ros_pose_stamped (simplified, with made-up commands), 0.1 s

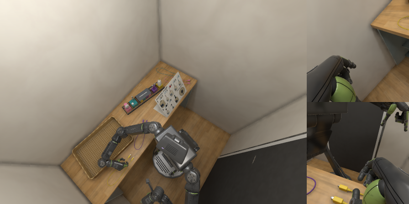R 412 -200 76, -55 -4 -83, -29 95 14, 9, tips 18 30 107, 18 64 107, 6 43 74, -10 40 66, -21 39 60. L 402 142 162, 0 0 -100, -100 0 0, 72, tips 15 12 123, 15 -106 124, 6 -43 75, -10 -40 66, -22 -39 60. Base. Camera 185 79 1449, -22 -40 -89, -80 60 -7
right_pose: {position: {x: 0.4121, y: -0.2001, z: 0.0765}, orientation: {x: 0.160, y: -0.944, z: -0.026, w: 0.287}}
right_gripper: {position: 0.0091}
right_thumb: {thumb_x: 0.0179, thumb_y: 0.0297, thumb_z: 0.1065}
right_index: {index_x: 0.0179, index_y: 0.0640, index_z: 0.1075}
right_middle: {middle_x: 0.0062, middle_y: 0.0435, middle_z: 0.0744}
right_ring: {ring_x: -0.0096, ring_y: 0.0403, ring_z: 0.0661}
right_little: {little_x: -0.0211, little_y: 0.0393, little_z: 0.0596}
left_pose: {position: {x: 0.4023, y: 0.1418, z: 0.1617}, orientation: {x: 0.707, y: -0.707, z: 0.000, w: 0.001}}
left_gripper: {position: 0.0718}
left_thumb: {thumb_x: 0.0151, thumb_y: 0.0123, thumb_z: 0.1230}
left_index: {index_x: 0.0153, index_y: -0.1056, index_z: 0.1237}
left_middle: {middle_x: 0.0062, middle_y: -0.0434, middle_z: 0.0745}
left_ring: {ring_x: -0.0097, ring_y: -0.0400, ring_z: 0.0660}
left_little: {little_x: -0.0215, little_y: -0.0393, little_z: 0.0596}
base: {forward: 0.0000, left: 0.0000, turn_left: 0.000}

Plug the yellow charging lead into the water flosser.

right_pose: {position: {x: 0.4189, y: -0.2026, z: 0.0658}, orientation: {x: 0.147, y: -0.949, z: 0.018, w: 0.277}}
right_thumb: {thumb_x: 0.0182, thumb_y: 0.0296, thumb_z: 0.1066}
right_index: {index_x: 0.0179, index_y: 0.0641, index_z: 0.1076}
right_middle: {middle_x: 0.0061, middle_y: 0.0444, middle_z: 0.0742}
right_ring: {ring_x: -0.0097, ring_y: 0.0401, ring_z: 0.0667}
right_little: {little_x: -0.0209, little_y: 0.0393, little_z: 0.0602}
left_pose: {position: {x: 0.4022, y: 0.1417, z: 0.1620}, orientation: {x: 0.707, y: -0.707, z: 0.000, w: 0.001}}
left_gripper: {position: 0.0715}
left_thumb: {thumb_x: 0.0151, thumb_y: 0.0120, thumb_z: 0.1231}
left_index: {index_x: 0.0155, index_y: -0.1057, index_z: 0.1242}
left_middle: {middle_x: 0.0057, middle_y: -0.0436, middle_z: 0.0740}
left_ring: {ring_x: -0.0098, ring_y: -0.0401, ring_z: 0.0659}
left_little: {little_x: -0.0206, little_y: -0.0394, little_z: 0.0601}
base: {forward: 0.0000, left: -0.0002, turn_left: 0.001}
